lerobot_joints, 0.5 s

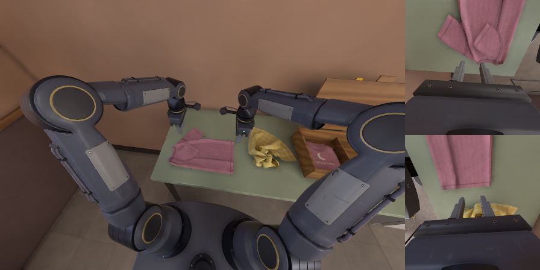R joints -10 30 17 94 -28 69 -52, 456 -94 143, -1 1 -100, 100 0 -1, 37. L joints -6 25 6 94 -24 67 -68, 470 185 141, 0 0 -100, -100 0 0, 34. Torso joints 424. Base. Camera 47 12 651, 61 9 -79, 15 -99 0
{"right_j1.pos": -9.5, "right_j2.pos": 30.1, "right_j3.pos": 17.1, "right_j4.pos": 93.9, "right_j5.pos": -28.1, "right_j6.pos": 68.9, "right_j7.pos": -52.2, "right_grip.pos": 33, "left_j1.pos": -5.8, "left_j2.pos": 24.9, "left_j3.pos": 6.1, "left_j4.pos": 94.3, "left_j5.pos": -24.3, "left_j6.pos": 67.0, "left_j7.pos": -67.7, "left_grip.pos": 31, "t1.pos": 423.7, "forward.pos": 0.0, "left.pos": 0.0, "turn_left.pos": 0.0}

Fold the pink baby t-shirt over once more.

{"right_j1.pos": -9.5, "right_j2.pos": 33.3, "right_j3.pos": 16.1, "right_j4.pos": 92.5, "right_j5.pos": -29.6, "right_j6.pos": 67.2, "right_j7.pos": -51.9, "right_grip.pos": 31, "left_j1.pos": -6.1, "left_j2.pos": 30.2, "left_j3.pos": 5.8, "left_j4.pos": 90.3, "left_j5.pos": -25.0, "left_j6.pos": 65.8, "left_j7.pos": -67.1, "left_grip.pos": 31, "t1.pos": 423.7, "forward.pos": 0.0, "left.pos": 0.0, "turn_left.pos": 0.0}
